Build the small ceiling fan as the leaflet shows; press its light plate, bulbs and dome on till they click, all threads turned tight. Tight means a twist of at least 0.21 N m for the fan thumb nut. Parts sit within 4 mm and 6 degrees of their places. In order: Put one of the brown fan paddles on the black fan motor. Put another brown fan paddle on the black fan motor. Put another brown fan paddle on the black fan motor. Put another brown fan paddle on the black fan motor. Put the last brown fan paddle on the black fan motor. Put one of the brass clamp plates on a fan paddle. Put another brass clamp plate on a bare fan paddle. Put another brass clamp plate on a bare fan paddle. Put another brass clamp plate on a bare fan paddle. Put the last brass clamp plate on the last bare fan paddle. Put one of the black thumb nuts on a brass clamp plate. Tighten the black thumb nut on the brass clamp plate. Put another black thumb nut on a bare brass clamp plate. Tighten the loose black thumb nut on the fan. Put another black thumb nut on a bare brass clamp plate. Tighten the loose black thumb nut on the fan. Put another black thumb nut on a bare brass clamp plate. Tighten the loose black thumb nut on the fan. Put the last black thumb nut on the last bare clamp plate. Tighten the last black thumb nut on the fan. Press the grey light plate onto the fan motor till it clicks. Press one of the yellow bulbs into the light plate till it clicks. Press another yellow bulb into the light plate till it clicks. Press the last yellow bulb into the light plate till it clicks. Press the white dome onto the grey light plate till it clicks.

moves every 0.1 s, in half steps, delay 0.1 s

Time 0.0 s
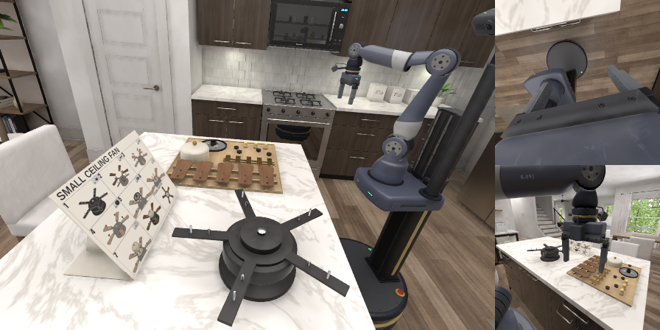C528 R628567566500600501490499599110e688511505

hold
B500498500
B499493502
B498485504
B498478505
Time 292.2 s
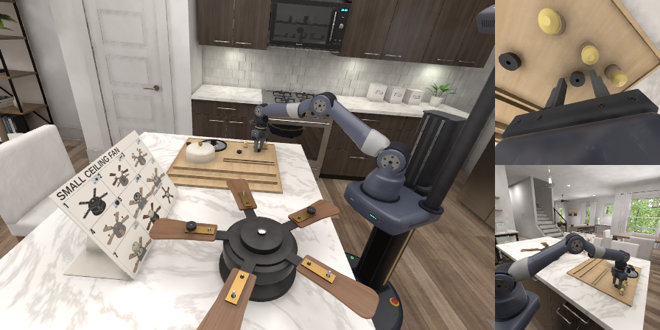C528 R526649576499600499561501579046e591564527

hold
R501498498500500500473
hold
hold
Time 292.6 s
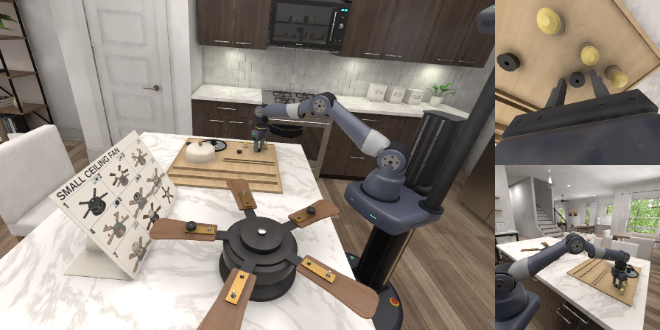C528 R527650576500600500561500579043e591564527

hold
hold
hold
hold
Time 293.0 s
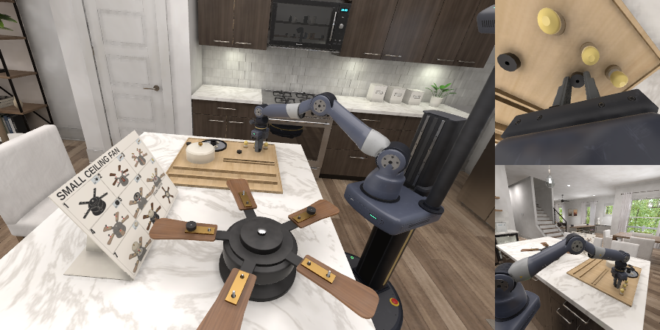C528 R526650576500600500561501579026e591564527

hold
R503468499500500500490
R504440493500496500500
R507430467502482501500
R512440436500464500500
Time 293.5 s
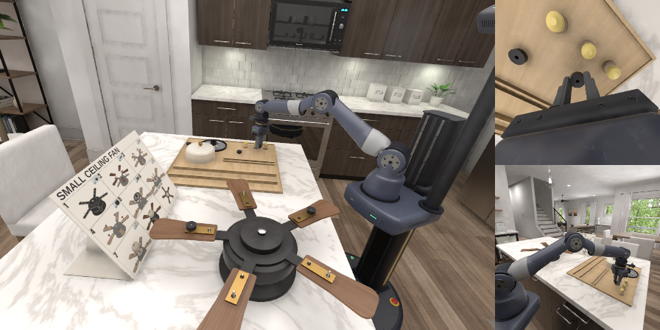C528 R527642575500600500559500581026e592561526

R517450402500446500500
R521464379500434500500
R522472368500428500500
R523478371500428500500
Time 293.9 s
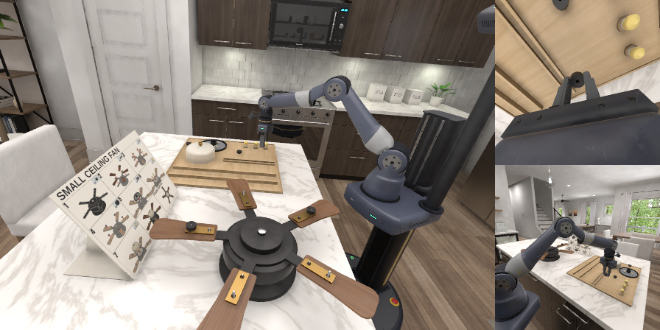C528 R529633553499600500520500598026e597544514

R523480371500428500500
R521480370498428499500
R522480368498426499500
R523480371497428501500
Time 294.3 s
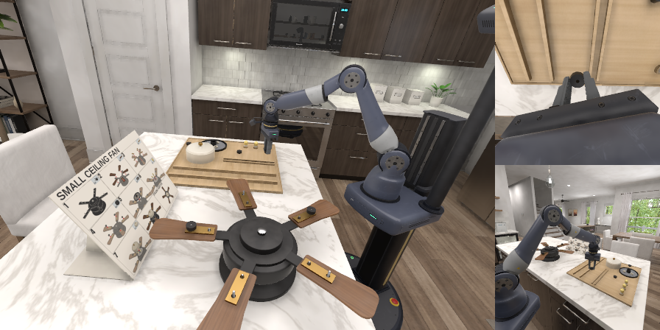C528 R533628525500600500466499594026e603531499

R521478370499428502500
R521478370500426500500
R520480372500428500500
R520480372498428499500
